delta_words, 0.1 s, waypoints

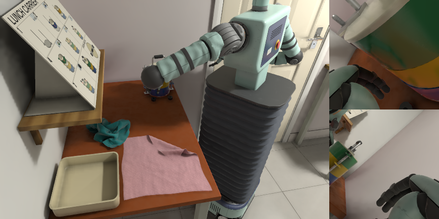R 284 633 1354, -72 70 6, -69 -72 6, 22, tips 13 22 105, 18 56 106, 4 56 105. L -55 686 1104, 0 100 0, 88 -1 -48, 37, tips 13 -15 104, 18 -64 105, 3 -64 105. Base. Camera 753, 1 59 80, 100 -1 0

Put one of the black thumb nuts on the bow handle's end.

R right 0 tipaway 0 open 1t500500500i499500499m500500500 L left 1 down 41 away 1 open 1t500500500
